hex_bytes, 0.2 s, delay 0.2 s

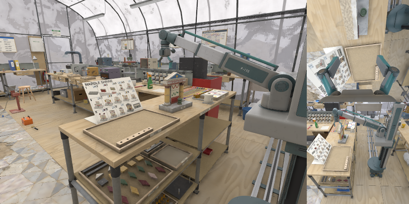R 86 85 1259, 1 100 1, 70 0 -72, 96. Base. Camera 1294, 0 27 96, 100 0 0

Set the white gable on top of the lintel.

7FB7FE803800800800006800800800
